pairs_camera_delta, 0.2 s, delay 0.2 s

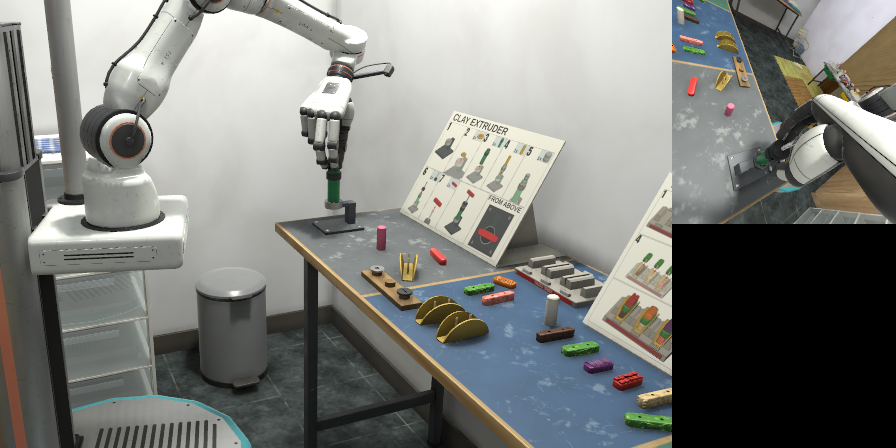R -3 -157 1657, -2 95 32, -36 29 -89, 43, tips 21 35 177, 34 99 178, 9 99 178, -14 57 88, -31 57 80. Base. Camera 549, 1 -95 -32

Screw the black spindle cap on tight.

position x=-1 y=+0 z=-2 rotation rx=+0.5 ry=-46.0 rz=-15.6 grip=-1 thumb thumb_x=+0 thumb_y=+0 thumb_z=+0 index index_x=+0 index_y=+0 index_z=+0 middle middle_x=+0 middle_y=-1 middle_z=+0 ring ring_x=+0 ring_y=+0 ring_z=+6 little little_x=+1 little_y=+0 little_z=+3 | base forward=+0 left=+0 turn_left=+0.0
